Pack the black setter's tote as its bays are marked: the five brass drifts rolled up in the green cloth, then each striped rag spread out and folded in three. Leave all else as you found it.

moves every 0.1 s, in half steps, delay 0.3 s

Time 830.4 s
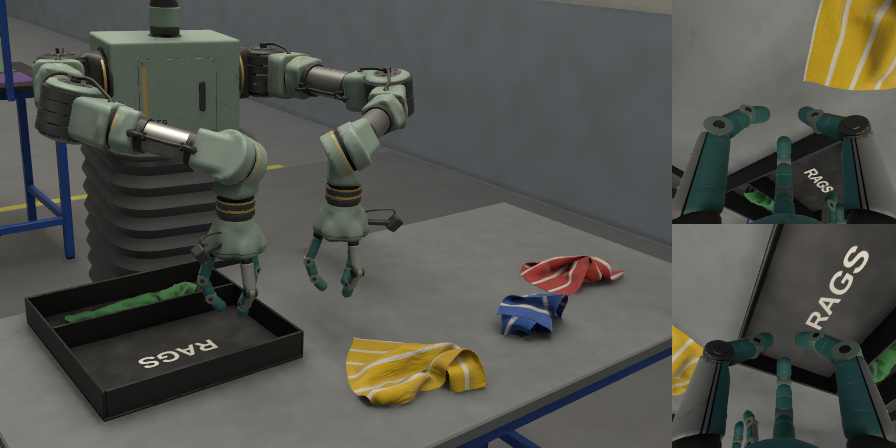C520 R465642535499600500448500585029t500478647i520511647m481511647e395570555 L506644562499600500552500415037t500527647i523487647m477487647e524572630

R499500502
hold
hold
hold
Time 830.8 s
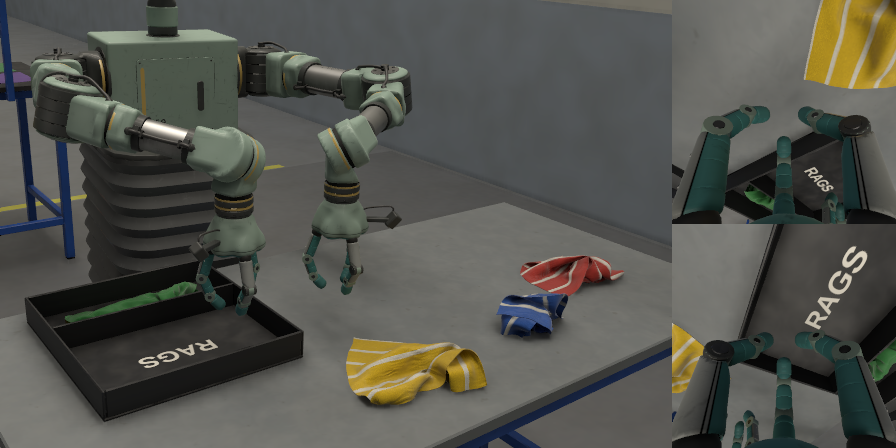C520 R463642535500600500448500585029t500478647i520511647m481511647e396570555 L505643563500600499552499415037t500527647i523487647m477487647e526572630

hold
hold
hold
hold
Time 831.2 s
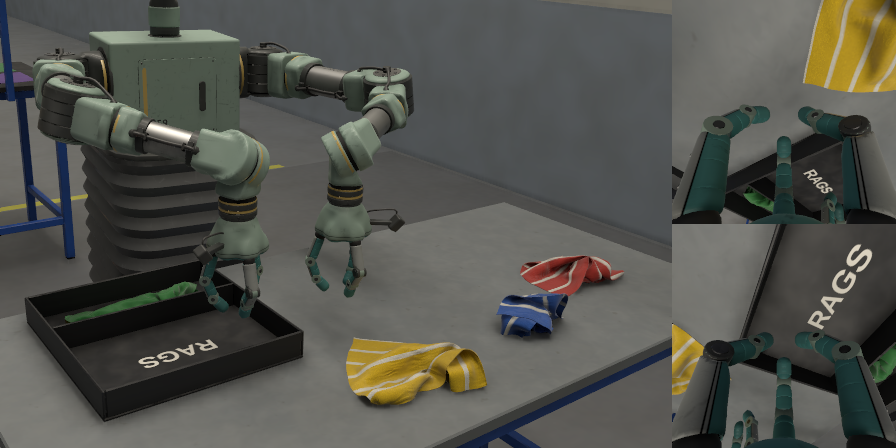C520 R465642535500600500448500585029t500478647i520511647m481511647e397570555 L506644562499600500552500415037t500527647i523487647m477487647e525573630

hold
hold
L500500500
L503506495500498500500t500499500i498501499m502501499
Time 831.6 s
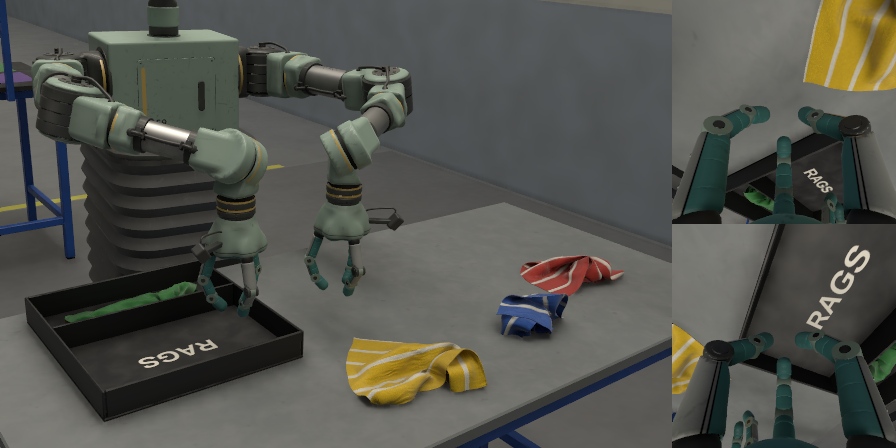C520 R464642535500600500448500585029t500478647i520511647m481511647e397570555 L506643562500600499552500415037t500527647i523487647m477487647e526573630

L509516489500496500500i499500500m501500500
L516526482500494500500i499501500m501501500
L524536475500492500500
L527542470500490500500i499501500
